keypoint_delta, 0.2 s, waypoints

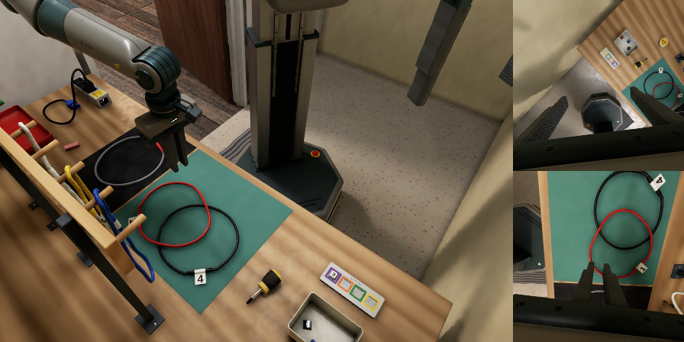R -199 601 537, -3 100 -2, -70 -3 -72, 18. L 262 245 351, 0 100 0, -96 0 -28, 128. Camera 724, -1 76 65, 100 1 0

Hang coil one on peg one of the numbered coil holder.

R519558508504500503503501503 L500500500500499500500500500
